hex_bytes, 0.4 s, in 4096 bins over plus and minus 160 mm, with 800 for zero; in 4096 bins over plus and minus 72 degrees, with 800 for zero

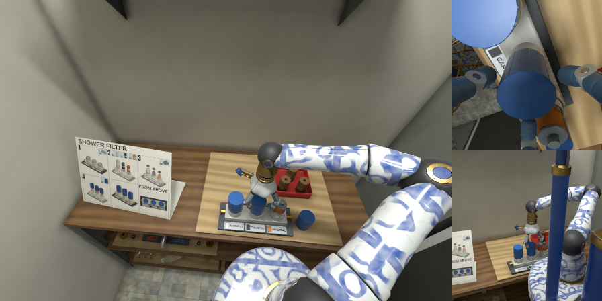R 124 664 366, -1 100 0, 86 1 51, 68, tips 0 -42 147, 37 21 146, -34 23 146. Base. Head 5 47. Camera 820, 0 73 68, 100 0 0

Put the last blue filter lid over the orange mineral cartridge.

8008007C28008008008498008008008008008007F47F47FF800800800800800
